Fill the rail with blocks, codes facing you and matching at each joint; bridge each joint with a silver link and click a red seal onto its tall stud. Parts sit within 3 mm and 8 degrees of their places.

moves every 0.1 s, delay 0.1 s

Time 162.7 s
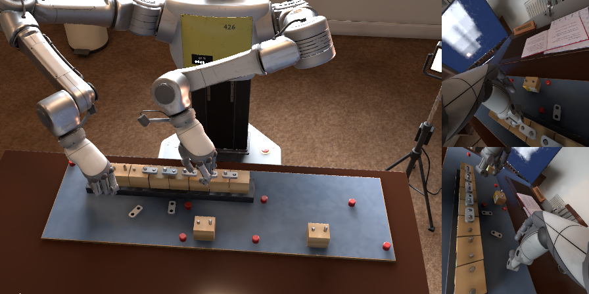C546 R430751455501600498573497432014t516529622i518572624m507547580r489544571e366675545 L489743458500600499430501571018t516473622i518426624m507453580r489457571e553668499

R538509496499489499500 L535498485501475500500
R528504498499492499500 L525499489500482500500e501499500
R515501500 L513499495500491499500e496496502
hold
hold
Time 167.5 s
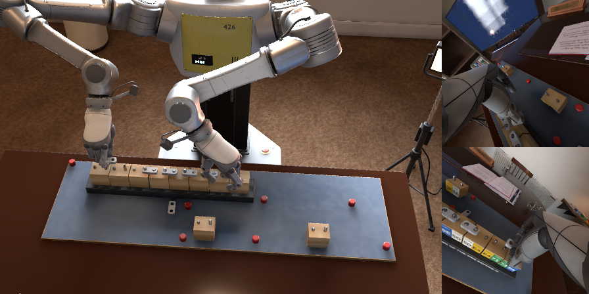C546 R427749476500600494492494400006t517534622i519564623m507549568r489547560e359678557 L502743452500600500410500544018t516473622i518426624m507453580r489457571e557667499

Rt500506498
Rt500506498
Rt500506498
Rt500506498
R500503500500501500500t500506498
R500508500t500506498
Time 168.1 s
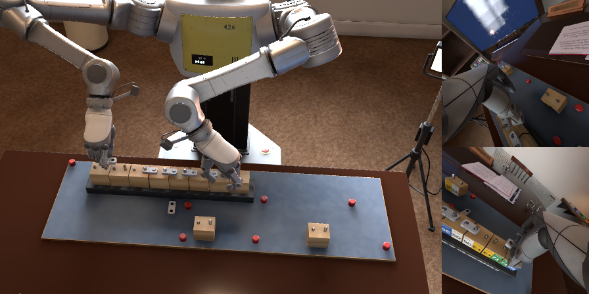C546 R427749476499600495493495400006t517534622i519564623m507549568r489547560e359678557 L502743452500600500410500544018t516473622i518426624m507453580r489457571e557667499

R500510500500501500500t500506498
R501509500t500506498
R501508501t500506498e502502495
R501507501t500506498
R501507501t500506498
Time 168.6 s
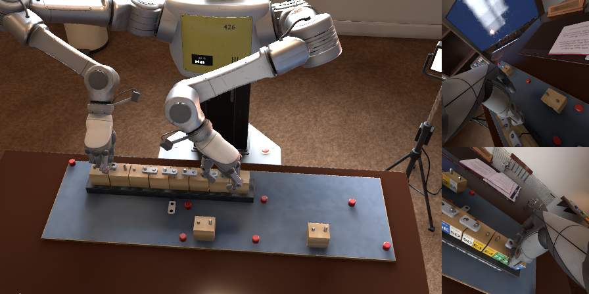C546 R427754476500600495491495401006t517534622i519564623m507549568r489547560e359680555 L502743452500600500410500544018t516473622i518426624m507453580r489457571e557667499

R501507501t500506498
R500504501t500506498
R500501501t500506498
Rt500506499
Rt500506499
